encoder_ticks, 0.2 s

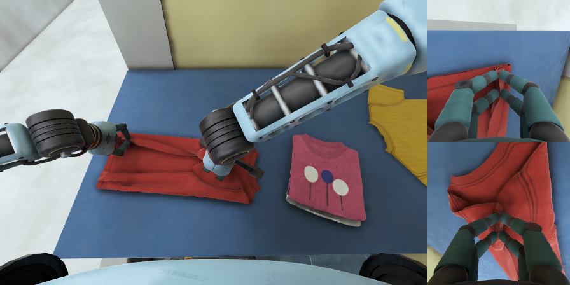R joints 127 12 -121 128 89 -57 -38, 350 -17 45, 30 1 -95, -83 50 -26, 0, tips 18 -6 131, 19 8 132, -19 6 132, -19 -9 132. L joints 110 84 -125 139 -129 63 61, 433 278 29, 52 0 -85, 85 -8 52, 0, tips 19 7 131, 19 -9 131, -19 -7 130, -19 10 131. Torso joints 590. Base. Head 0 56. Camera 124 1 478, 56 0 -83, 0 -100 0
3493,2182,673,3509,3061,1396,1611,0,18,-6,131,19,8,132,-19,6,132,-19,-9,132,3299,3005,629,3633,577,2763,2743,0,19,7,131,19,-9,131,-19,-7,130,-19,10,131,590,0,0,2048,2048,2686

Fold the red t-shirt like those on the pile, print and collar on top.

3496,2170,672,3522,3044,1394,1647,0,18,23,112,19,-33,99,-19,-34,98,-19,33,98,3299,3005,629,3633,577,2763,2743,0,19,-23,112,19,30,101,-19,31,100,-19,-30,100,590,0,0,2048,2048,2686
